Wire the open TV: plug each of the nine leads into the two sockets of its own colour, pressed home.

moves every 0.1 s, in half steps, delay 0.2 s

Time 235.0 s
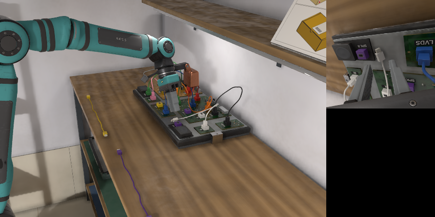C525 R510637544519593467465538586030

R468496456558500545500
R488502465560500541500
R513500477562498537500
R536498494559498529500
R548498506553498523500
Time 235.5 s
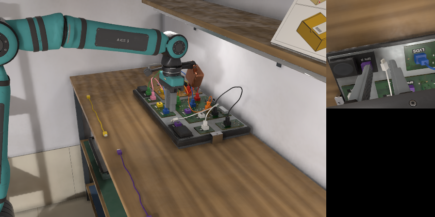C525 R506635536489599508460488591030

R543502514541498516500
R533510518531498512500
R519508513
hold
hold
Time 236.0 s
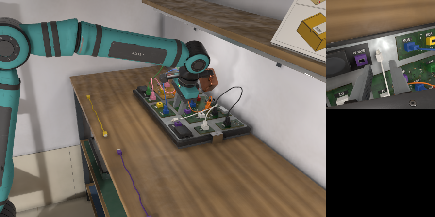C525 R513636538478592533462460583030

hold
hold
R494518502514498495491
R490536503524494491500
R488546507524494491500
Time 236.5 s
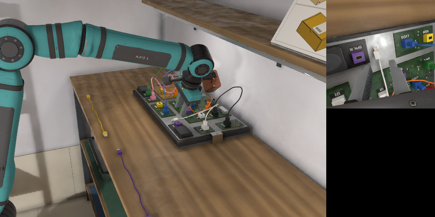C525 R514638539477590538461456581021

R487544511516496495500
R489534515
R491526514
R493514510
hold
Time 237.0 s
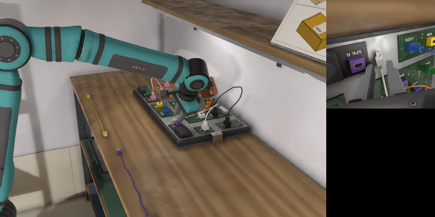C525 R512645541479587546458450576021

R496506504500500500479
hold
hold
R498502502
hold
hold
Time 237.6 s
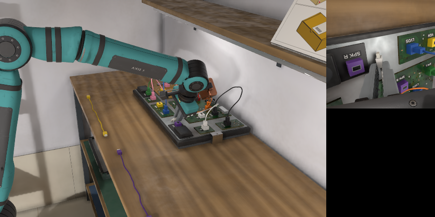C525 R512646541479586546458450575009

R496474500500504494500
R494444498499506490500
R486408491491516482500
R479384485485528477500
R471374480479544473500
R467370478480554469500
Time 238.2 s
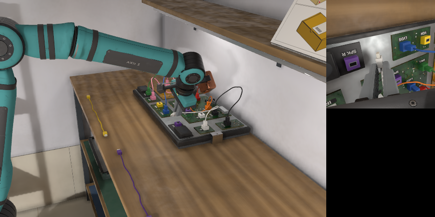C525 R511635540488589544460455580009

R463370474480564465500
R458380470484568465500
R448418465484572469500
R440466461483574479500
R454528466478576491500
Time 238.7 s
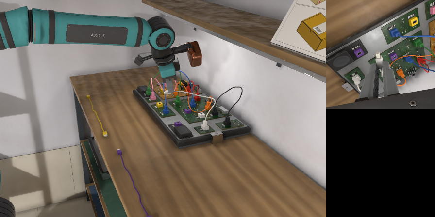C525 R503612535526593527494474596009

R479574475474576499500
R519596489470576504500
R550594503466576504500
R575572512464578500500
R591550519462578496500
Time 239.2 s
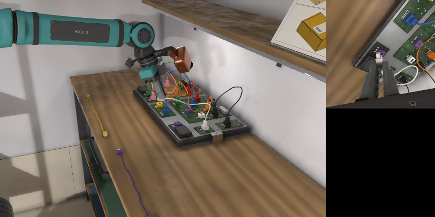C525 R503625531532595494543492590009

R601528523461576488500
R607516528461572482500
R609506530463568476500
R607502532467562472500
R601504531471552472500
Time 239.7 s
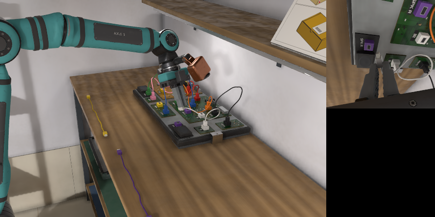C525 R523631536527586456581505559009

R589512527477542475500
R565524519483530481500
R541534512489518489500
R520528505
R508516502496504498500
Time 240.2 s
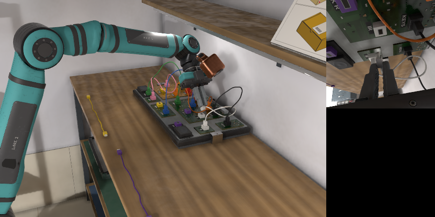C525 R538635540525575439593500537009

hold
R498500500
hold
hold
hold
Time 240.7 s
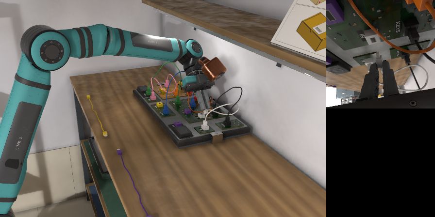C525 R539637541524574437593500536009

hold
R498510500500500500507
R498520502
R498526502
R498522504
R493510510
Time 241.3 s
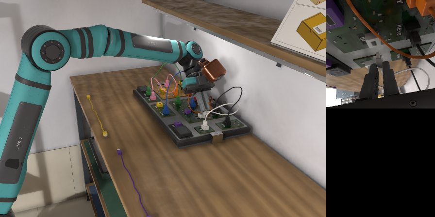C525 R539639541524574437593500536009

R491498518
R489492521
R489490521
R489492521500500500507
R489492521
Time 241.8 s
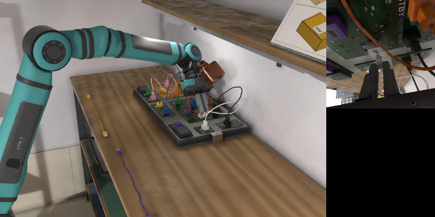C525 R538640543525574437593500536010

R491486516
R493480512
R491480516
R489486521
R489494521
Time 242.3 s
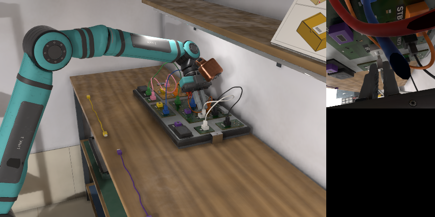C525 R536638547525574437593500536009

R493500514
R496504506
R498510500
R500510496
hold
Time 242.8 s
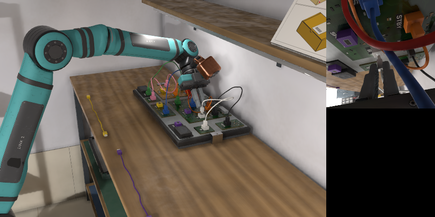C525 R535639550525574437593500536009

R500504498
R498506500
hold
R498504500
hold
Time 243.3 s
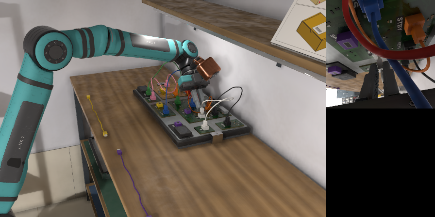C525 R535639550525574437593500536009

hold
R500504494522500509490
R502504492537500516500
R503512490539500516500
R502522492
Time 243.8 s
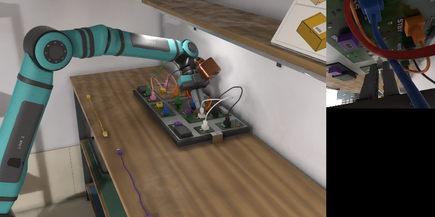C525 R535639550521581446593500536009

R500526496502500500500
R500528500482500493500
R498530500471500488500
R498528500465500488500
R498524500465500488500
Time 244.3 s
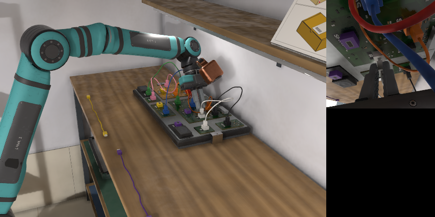C525 R535641550523579443593499536009

R498516498469500488500
R500512496492500498500
R500506496514500507500
R500506494522500509500
hold
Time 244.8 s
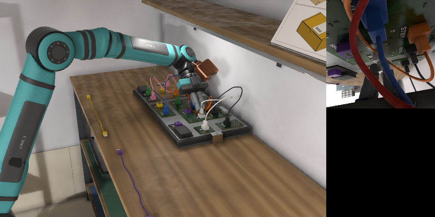C525 R535642550526570433593500536009

R500502496508500502500
hold
hold
hold
R498500498500500500521
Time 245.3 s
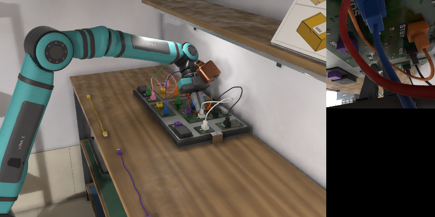C525 R535642550524575438593500536009

hold
R498498498
hold
hold
R498492496
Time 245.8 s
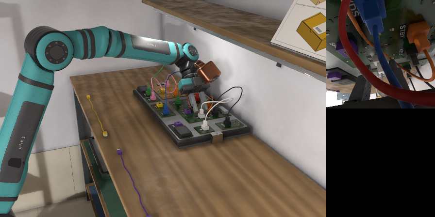C525 R535642550524575438593500536030

R498488494
R498486492
R497484490
R497486490
R497484490
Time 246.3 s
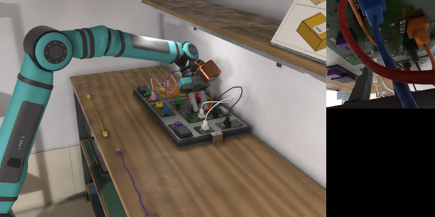C525 R535641548524575438593500536030

R499484490
R499484490
R499488488
R497490486
R497492486
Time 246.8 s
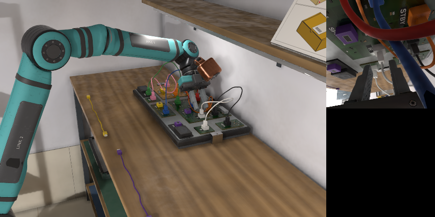C525 R535638547524575438593500536030

R497492484
R499492484
R499492484
R499492484
R499492484
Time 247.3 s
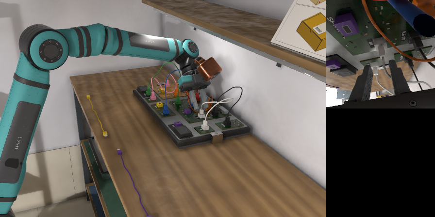C525 R535637544524575438593500536030

R499492484
R499492484
R499494484
R497494484
R497494484
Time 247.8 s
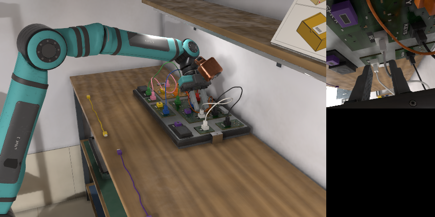C525 R535636540524575438593500536030

R497492484
R497492484
R495492486
R495494486
R493492486
